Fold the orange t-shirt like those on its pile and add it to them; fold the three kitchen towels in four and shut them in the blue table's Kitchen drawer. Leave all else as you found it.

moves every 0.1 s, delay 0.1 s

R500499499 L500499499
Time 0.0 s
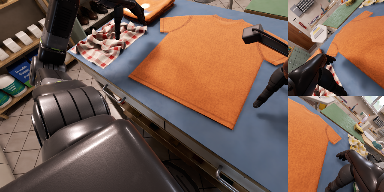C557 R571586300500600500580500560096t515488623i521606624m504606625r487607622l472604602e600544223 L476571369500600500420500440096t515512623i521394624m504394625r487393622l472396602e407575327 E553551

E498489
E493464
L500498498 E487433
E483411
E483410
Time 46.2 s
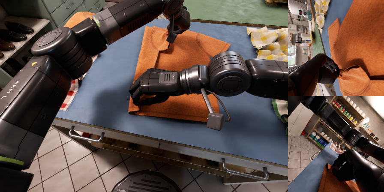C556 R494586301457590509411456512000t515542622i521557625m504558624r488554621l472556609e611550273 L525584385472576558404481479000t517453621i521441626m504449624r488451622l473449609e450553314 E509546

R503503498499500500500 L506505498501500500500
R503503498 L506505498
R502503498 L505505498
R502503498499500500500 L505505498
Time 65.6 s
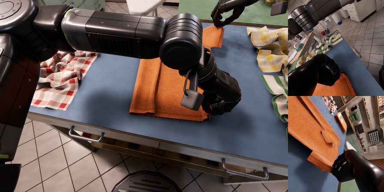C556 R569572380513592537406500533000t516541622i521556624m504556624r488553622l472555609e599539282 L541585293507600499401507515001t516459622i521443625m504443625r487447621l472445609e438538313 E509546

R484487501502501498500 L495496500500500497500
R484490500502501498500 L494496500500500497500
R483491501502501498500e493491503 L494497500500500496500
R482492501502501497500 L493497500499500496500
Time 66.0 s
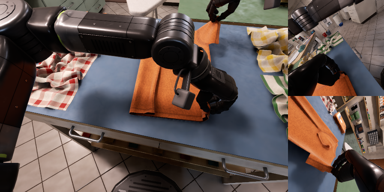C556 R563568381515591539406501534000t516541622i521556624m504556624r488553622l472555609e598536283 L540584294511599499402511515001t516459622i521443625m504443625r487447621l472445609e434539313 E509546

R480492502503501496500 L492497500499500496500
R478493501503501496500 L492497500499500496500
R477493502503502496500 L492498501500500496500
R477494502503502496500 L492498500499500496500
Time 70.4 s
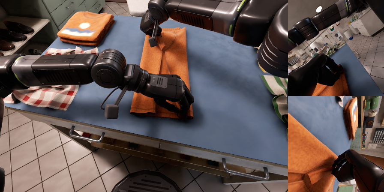C556 R511588388546575548415520549000t516541622i521556624m504556624r488553622l472555609e559534296 L522589296544590494411544513000t516459622i521443625m504443625r487447621l472445609e402559303 E509546

R501498498500497504500 L501499499501500505500t500495499
R501498499500496505500t500502500i500498500r500501500l500502500 L501498499501500507500t500498500i500503499m500501500r500499501l500499500
R501498499500496505500t500495501i500502500m500503500r500506500l500506500 L501498498501500507500t499504501i500498500m500498500r500494501l500495500
R500498499500497506500t499491502i500505501m500505501r500508500l500507500 L500498499501500508500t499509502i500495501m500495501r500491500l500493500
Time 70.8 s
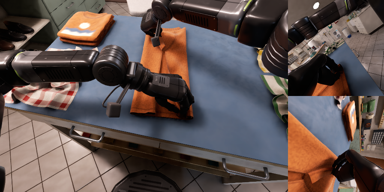C556 R510587388539577550412515545001t516541623i521556625m504556624r488555621l472557609e562535295 L521589296537593495408537514002t516459623i521443625m504442625r487445622l472443609e404556304 E509546

R500498498500497506500l500506500 L500498499501500508500i500496501m500497501r500494500l500494500
R499499498499496505500t500492501i500506501m500505501r500506500l501507500 L500498499501500507500t500509501i500494500m500494500r500493500l500492500
R499499498499496505500t500496500i500503500r500503500l501504500e505504500 L499498499501500507500t500503500i500498500m500499500r500498500l500497500
R498499498500496505500t500495500i500505500m500505500r500505500l500505500 L499499500501500507500t500506500i500494500m500494500r500494500l500493500
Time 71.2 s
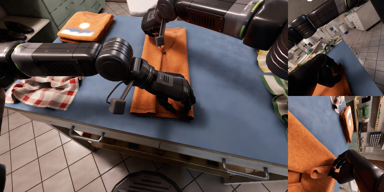C556 R509588388531580551409509541017t515531624i521563626m504563625r488563621l473566609e566537295 L520589296527596496405528514017t515469625i521437625m504437625r487437622l472434609e407552306 E509546

R498498498500497505500t500498500i500502500m500502500r500502500l500502500 L498499500501500507500t500502500i500498500m500499500r500498500l500498500
R497498498500497504500t500497500i500504500m500503500r500504500l500503500 L498499500501500506500t500505500i500496500m500496500r500496500l500496500
R496499499500498503500t500497500m500502500l500502500 L497498500501500505500t500502500i500499500m500499500r500499500l500499500
R492500498501499503500m500502500l500502500 L495499499501500504500t500503500i500497500m500497500r500497500l500498500
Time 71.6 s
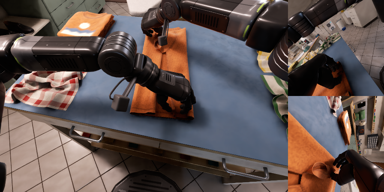C556 R508587388525582552407504537024t515528624i521567625m504566625r488567621l473569609e567538295 L519589297519598497403519514025t515473624i521433625m504433625r487433622l472431609e409549307 E509546

R489500497501499502500t500498500i500502500m500502500r500502500l500502500 L494499499501500503500l500498500
R487499497500498502500i500501500 L493499500501500503500m500498500
R487499497500498502500t500498500i500501500m500502500l500502500 L492499500501500503500t500501500i500499500r500499500l500498500
R487499497500499503500i500501500r500501500 L491499501500500504500m500499500e496494498
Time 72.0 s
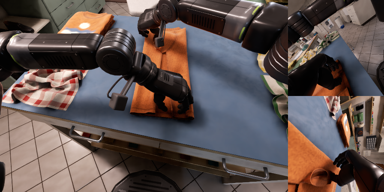C556 R503588388521582553407501536028t515526624i521568625m504568625r488569622l472571609e566539296 L516589297515599498402515515028t515475624i521431625m504431625r487431622l472429609e408547306 E509546

R487499496501499502500r500501500 L491500500500500504500t500502500i500499500m500499500r500499500e495494498
R488499496501499502500i500501500m500501500l500501500 L491499501500500504500
R490499496501498502500t500499501i500501500m500501500r500501500l500501500 L490499500501501503500i500499500m500499500r500499500l500499500
R492499495500498502500i500501500r500501500 L490499501501500503500
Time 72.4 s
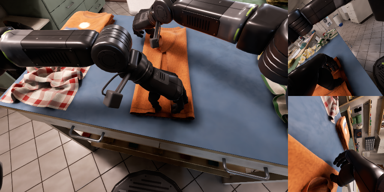C556 R498588386518582554406498534030t515524624i521569625m504570625r488570622l472572609e564540296 L512589298510599498402510515031t514476624i521430625m504430625r487430622l472428609e406545305 E509546

R494498495500499503500t500498500i500502500m500501500r500502500l500502500 L490499500501500503500t501501500i500499500m500499500r500499500l500499500
R497495495500500504500m500501500r500501500 L490495500500497504500m500499500r500499500
R500490495499502505500m500502500r500501500 L490489500500496503500t500502500i500498500m500498500r500498500l500498500
R501483495498503505500i500501500r500501500e504490497 L490482499500494503500
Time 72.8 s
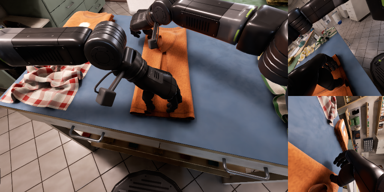C556 R496586385514583553406494534034t514522624i521571625m504571625r488572622l472574609e565539296 L508587298506600499401506512033t515477624i521429625m504429625r487429622l472427609e404543303 E509546

R502477495498503505500t501499500i500501500r500502500l500501500 L489477499501494503500t500502500r500498500
R502474495499503505500i500501500m500501500 L488472499501493503500m500499500
R502474494499503505500t500498500i500501500m500501500l500502500 L488472500500493503500i500499500m500499500l501499500
R503476495498503505500i500501500 L488475502500494503500t500501500m500499500
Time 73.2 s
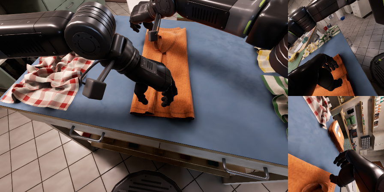C556 R496578384511585551408489538036t515522624i521572625m504573625r487573622l472575609e568535295 L503578299503600500400503503036t515479624i521428625m504427625r487427622l472425609e400537301 E509546

R504479494498503505500i500501500m500501500r500501500 L488480503500494503500i500499500m500499500r500499500l500499500
R505483492497505505500 L487485505500493502500l500499500e489491491
R507486489496507504500t500499500i500501500 L487489506500491501500t500501500i500499500e487491489
R511489487495508504500 L486491506500491500500e487496489
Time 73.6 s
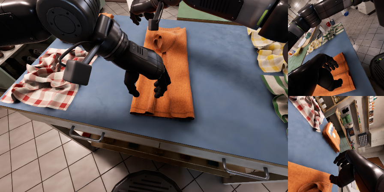C556 R498571381508588547412485544038t515520624i521573625m504573626r487574622l472576609e571531293 L497572301500600500400500494038t515480624i521427626m504427625r487426622l473424609e396533297 E509546

R515488483495507504500m500501500l500501500 L485492506500491500500m500499500l500499500e485497488
R521490480495507504500 L484493507500491500500e486501489
R526490477495507504500r500501500e528486487 L484493508500491500500t500501500r500499500e487500488
R530491474495508504500 L483493509500491500500
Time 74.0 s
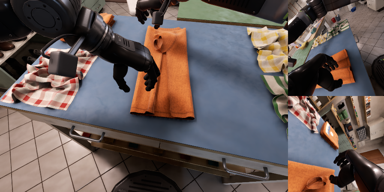C556 R505568374508591540417483554039t515520624i521574625m504574626r487574622l472577609e579525289 L491569304501600500402501481039t515480624i521426626m504426626r487426622l473423609e390533292 E509546

R533490471495508504500t500499500i500501500l500501500 L482493509500491500500i500499500
R536492468495507504500 L481495509500490501500
R540493467495507504500m500501500e538491475 L481495511500490501500t500501500m500499500l500499500
R543494465495507504500 L481496512501491501500
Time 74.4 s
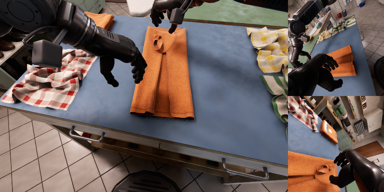C556 R518565362506594534424482563040t515519624i521575626m504575626r487575622l472577610e594521281 L484568308500600500405500469040t515481624i522425626m504425626r487425622l473423609e385534288 E509546

R545495463494508504500t500499500r500501500 L480497512500491500500r500499500
R547496460494508504500 L479498513500491500500
R545497462495507503500 L480498513500492500500
R531498474496504502500 L486498509500495501500
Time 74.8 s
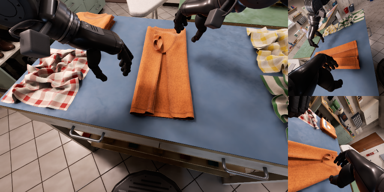C556 R536564348504596527432483572042t515518624i521575626m504575626r487576622l472577610e611522267 L475567314501600500409501458041t515481624i522425626m504425626r487424622l473422609e380536283 E509546

R514499488
Re500497498
L500500499501500500500
hold
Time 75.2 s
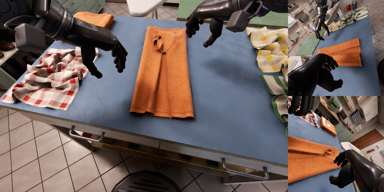C556 R539564344504597525433484573042t515518624i521575626m504575626r487576622l472577610e613521263 L474567314500600500410500456041t515481624i522425626m504425626r487424622l473422609e379536282 E509546

hold
hold
R500505512498505501500t500501500i500499500m500499500r500499500l500499500
R499511525496509502500t500502500i500498500m500498500r500498500l500498500
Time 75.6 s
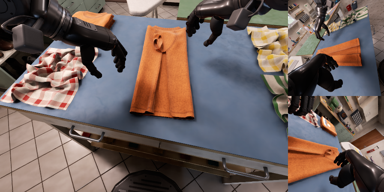C556 R539564346504597525435484574041t515518624i521575626m504575626r487576622l472577609e612521265 L474567314500600501410500456041t515481624i522425626m504425626r487424622l473422609e379536282 E509546

R497516533495512502500t501504500i500497500
R497515532496512502500t500502500i500498500m500498500r500498500 L500499500
R497514529496512502500t500503500i500498500
R497514527496512503500t500507499i500496499m500497499r500498500l500498500e478502520
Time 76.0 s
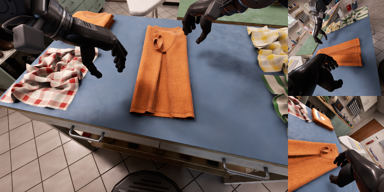C556 R538571358504598517448488584036t515521624i521572625m504573626r487574622l472576610e604523273 L474567314500600500410500456041t515481624i522425626m504425626r487424622l473422609e379536281 E509546

R495514525496512503500t500500501i500499500m500499500
R494513523495512503500t500503500i500497500m500498500r500498500l500498500
R493514520495512502500t500498500i500501500
R492512518495512502500t500501500i500499500m500498500r500498500l500498500
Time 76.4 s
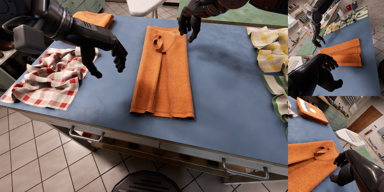C556 R536576367503600509463492592030t515525624i521569625m504571625r487571622l472573609e595524281 L474567314500600500410500456041t515481624i522425626m504425626r487424622l473422609e379536282 E509546

R491512515496512502500
R490511512496511503500
R489513509498507502500
R488513507499503501500
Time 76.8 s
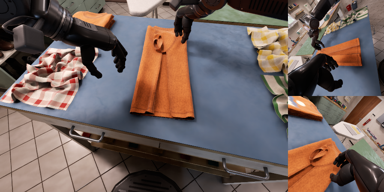C556 R532582372500600503476497597030t515525624i521569625m504569625r487570622l472572610e588527286 L474567314500600500410500456041t515481624i522425626m504425626r487424622l473422609e379536281 E509546

R487513506
R487512506
R487509506
R488507506
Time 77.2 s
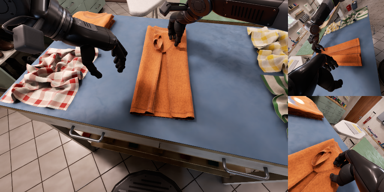C556 R526587375500600503477497597029t515525624i521569625m504569625r487570622l472572610e582530289 L474567314500600500410500456041t515481624i522425626m504425626r487424622l473422609e379536281 E509546

R487503505e484501506
R488501504
R487499502
R487499501
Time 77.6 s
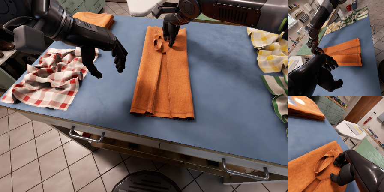C556 R521589378500600503476497597029t515525624i521569625m504569625r487570622l472572610e577530292 L474567314500600500410500456041t515481624i522425626m504425626r487424622l473422609e379536282 E509546

R486499501
R486499501
R486499500
R486498500
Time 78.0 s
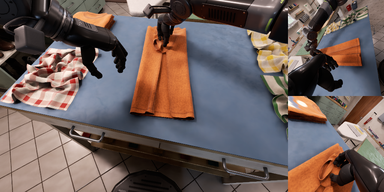C556 R515588378500600503476497597029t515525624i521569625m504569625r487570622l472572610e572531293 L474567314500600500410500456041t515481624i522425626m504425626r487424622l473422609e379536281 E509546

R486499499
R486499500
R486499501
R485499502
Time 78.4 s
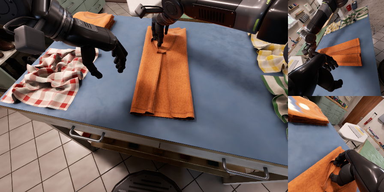C556 R510589379500600503477497597029t515525624i521569625m504569625r487570622l472572610e568532294 L474567314500600500410500456041t515481624i522425626m504425626r487424622l473422609e379536282 E509546

R484499502
R484499502
R485499502
R487499501
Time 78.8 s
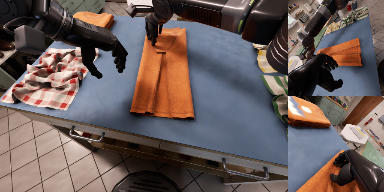C556 R503589380500600503476497597029t515525624i521569625m504569625r487570622l472572610e561533295 L474567314500600500410500456041t515481624i522425626m504425626r487424622l473422609e379536282 E509546

R489499499
R492498497t500499500i500501500m500501500l501501500
R496492493
R499485490500498500500i500502500r500501500
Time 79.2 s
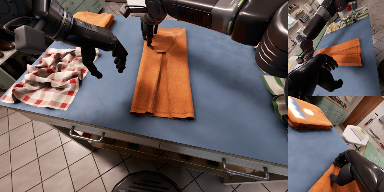C556 R500588379500600503477497597031t515524624i521570625m504570625r487570622l473573610e559533296 L474567314500600500410500456041t515481624i522425626m504425626r487424622l473422609e379536282 E509546

R500476486500497500500t500499500i500501500
R501470483500497500500t500498500i500501500m500501500r500502500l500501500
R503468481r500501500
R504472480500498500500i500501500m500502500r500501500l500502500
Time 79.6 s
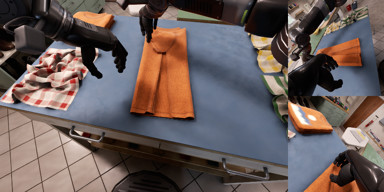C556 R500578374500600503473497596033t515522624i521571625m504571625r487572622l473573610e564527293 L474567314500600500410500456041t515481624i522425626m504425626r487424622l473422609e379536282 E509546

R507479478500497500500i500501500r500501500
R510483477499496500500t500499500i500502500r500502500l500502500e520484492
R515486475499496500500m500501500
R518488473498496500500t500498500i500502500m500501500
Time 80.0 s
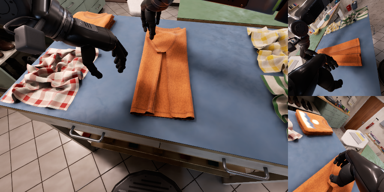C556 R503571365501600503469497595036t515522624i521573625m504573625r487573622l473575610e572520290 L474567314500600500410500456041t515481624i522425626m504425626r487424622l473422609e379536282 E509546

R523489469498496500500m500501500r500501500l500501500
R527490467498496500500t500498500i500501500m500502500r500501500l500502500
R531491464499497500500r500501500
R534493462499497500500t500498500i500501500m500502500r500502500e541493476
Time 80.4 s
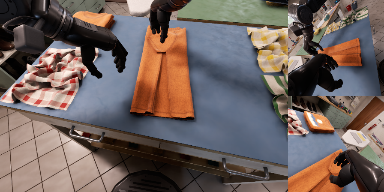C556 R513568353500600501464499593039t515520624i521574625m504574625r487574622l473577610e586517283 L474567314500600500410500456041t515481624i522425626m504425626r487424622l473422609e379536282 E509546

R537495460499496500500e543495472
R537497462498496500500i500501500r500501500e541498471
R526498473e527502481
hold
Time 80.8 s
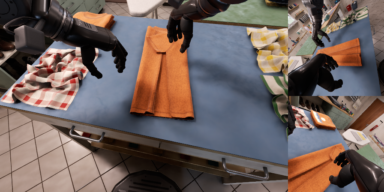C556 R525566340500600501460500592042t514518624i521575625m504576625r487576622l473577610e601516273 L474567315500600500410500456041t515481624i522425626m504425626r487424622l473422609e379536282 E509546

hold
hold
hold
hold
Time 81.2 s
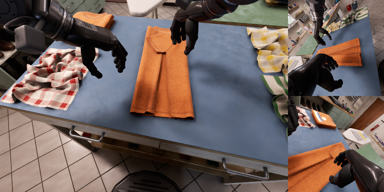C556 R526566339500600500460501592042t514518624i521575625m504576625r487576622l473577610e601517273 L474567315500600500410500456041t515481624i522425626m504425626r487424622l473422609e379536282 E509546

B499500500
B490500499
B475500499
B461500498
B455500498
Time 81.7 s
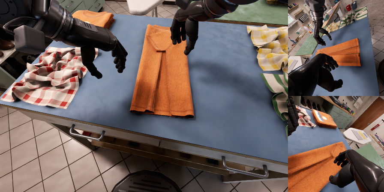C557 R525567338500600499460501592042t514518624i521575625m504576625r487576622l473577610e601516268 L474567313500600500410500456041t515481624i522425626m504425626r487424622l473422609e378536277 E509546

B459500498
B473500499
hold
hold
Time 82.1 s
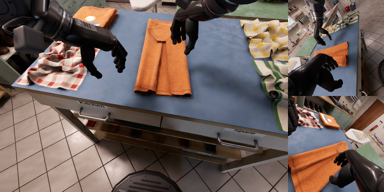C556 R526566340501600501460500592042t515518624i521575625m504576625r487576622l473577610e602517276 L474567315500600501410501456041t515481624i522425626m504425626r487424622l473422609e380537285 E509546

hold
hold
hold
hold
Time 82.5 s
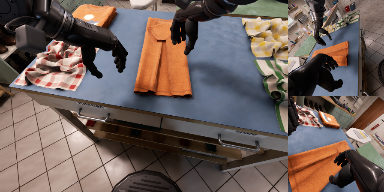C556 R525567339500600499460501592042t515518624i521575625m504576625r487576622l473577610e601516272 L474567314500600500410500456041t515481624i522425626m504425626r487424622l473422609e379536281 E509546

hold
hold
hold
hold
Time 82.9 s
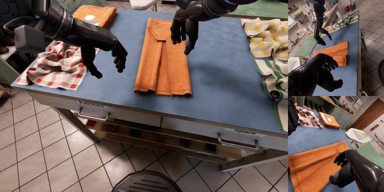C556 R526567339500600500460501592042t515518624i521575625m504576625r487576622l473577610e601517273 L474567315500600500410500456041t515481624i522425626m504425626r487424622l473422609e379536282 E509546

hold
R505504484501499501500 L508504498501498499500
R508510471502497501500 L516510499501495498500
R511514464502496501500 L521514499501493498500
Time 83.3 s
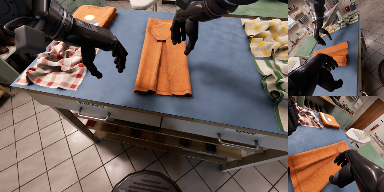C556 R527568336500600500460500591042t515518624i521575625m504576625r487576622l473577610e605518270 L476568315501600501411501455041t515481624i522425626m504425626r487424622l473422609e380536283 E509546

R510513465503496501500 L520512499502493498500
R509513468502497502500e521507481 L517511499502493498500
R507513470502497502500 L516512499502493498500
R506512474502496501500 L515512500501494498500
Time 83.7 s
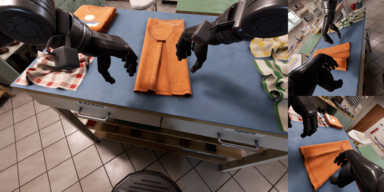C556 R530573324498600504455496589042t515518624i521575625m504576625r487576622l473577610e613520263 L482573315503600503416504446041t515481624i522425626m504425626r487424622l473422609e384536287 E509546

R506512476502496501500 L514511500501494498500
R505511480502496501500 L511510501501493498500
R504511483502497502500 L510510500502493498500
R502510487502496501500 L508510500502493498500
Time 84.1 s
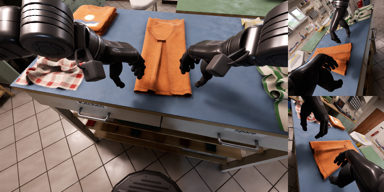C556 R532578315496600507451492587042t515518624i521575625m504576625r487576622l473577610e618525258 L488578315506600505421507439041t515481624i522425626m504425626r487424622l473422609e387537291 E509546

R501510490502497501500 L507510501502494498500
R500509494 L506509501501496498500e506502505
R499509496501499501500 L505509501e505501504
R498508498 L504507501
